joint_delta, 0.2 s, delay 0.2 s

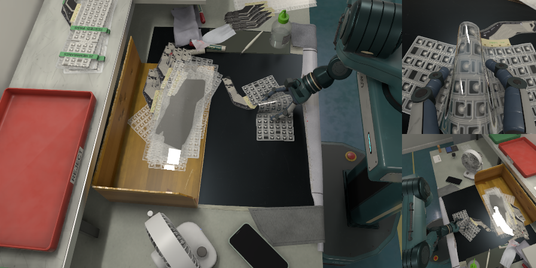R joints 27 75 97 123 -83 -43 31, 329 -114 17, 75 25 -62, 36 -93 6, 59, tips 0 -35 128, 10 28 128, -10 49 127. Torso joints 748. Camera 429 429 933, 11 -43 -90, -99 -10 -7

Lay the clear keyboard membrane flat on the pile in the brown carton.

R493502504493507496495465t500521492i500484493m500466495
